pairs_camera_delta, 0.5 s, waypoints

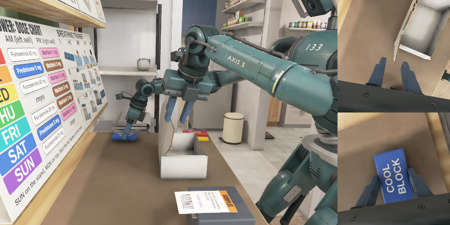R -178 88 1071, -40 89 22, 0 -24 97, 57. L 17 13 669, -27 81 52, 95 12 30, 31. Base. Camera 387, 3 -97 -24

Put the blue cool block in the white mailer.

R: position x=+112 y=-41 z=+26 rotation rx=-0.3 ry=-1.2 rz=-0.5 grip=-11 | L: position x=+1 y=-1 z=+0 rotation rx=+0.0 ry=+0.0 rz=+0.1 | base forward=+0 left=+0 turn_left=+0.0
